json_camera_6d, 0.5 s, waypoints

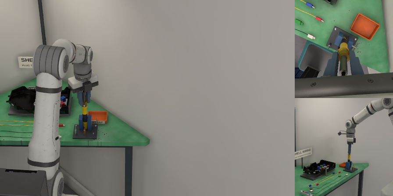R -257 11 1999, -4 78 62, 84 -31 45, 22. Camera 1409, 3 -79 -62
{"arm": {"position": [-0.257, 0.011, 1.999], "rotation": [-0.546, -0.536, 0.644, 0.837, -0.311, 0.450], "gripper": 0.022}}

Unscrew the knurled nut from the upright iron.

{"arm": {"position": [-0.256, 0.012, 2.000], "rotation": [-0.544, -0.536, 0.646, 0.838, -0.312, 0.447], "gripper": 0.037}}
